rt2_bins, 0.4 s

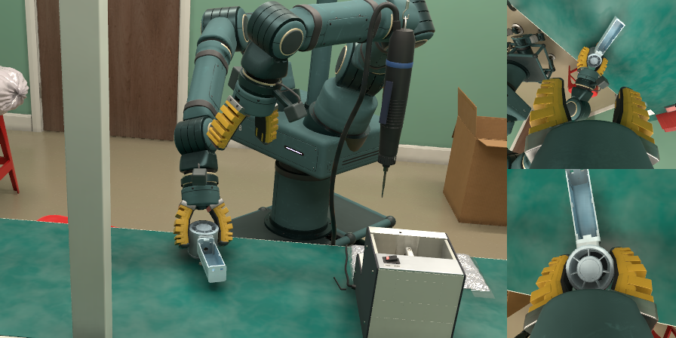R 641 315 28, 28 51 -82, 88 -48 0, 52. L 623 379 242, 3 -28 -96, 99 -10 6, 67. Camera 1327 1143 615, -64 -67 -38, -74 67 7

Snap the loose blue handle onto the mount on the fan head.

0 128 127 129 128 128 128 132 128 128 128 128 128 128 62
